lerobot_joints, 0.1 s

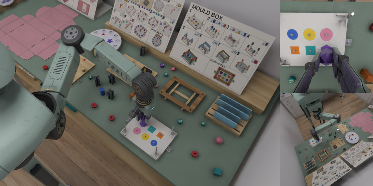R joints -32 104 84 127 75 87 85, 537 -208 68, 0 0 -100, 2 100 0, 27. Torso joints 619. Base. Camera 113 -516 987, 46 36 -81, 61 -79 0
{"j1.pos": -31.7, "j2.pos": 103.5, "j3.pos": 83.6, "j4.pos": 127.5, "j5.pos": 75.3, "j6.pos": 86.8, "j7.pos": 85.0, "grip.pos": 22, "t1.pos": 618.7, "forward.pos": 0.0, "left.pos": 0.0, "turn_left.pos": 0.0}

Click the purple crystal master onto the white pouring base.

{"j1.pos": -31.7, "j2.pos": 102.9, "j3.pos": 84.8, "j4.pos": 128.1, "j5.pos": 76.7, "j6.pos": 86.0, "j7.pos": 84.6, "grip.pos": 0, "t1.pos": 618.7, "forward.pos": 0.0, "left.pos": 0.0, "turn_left.pos": 0.0}
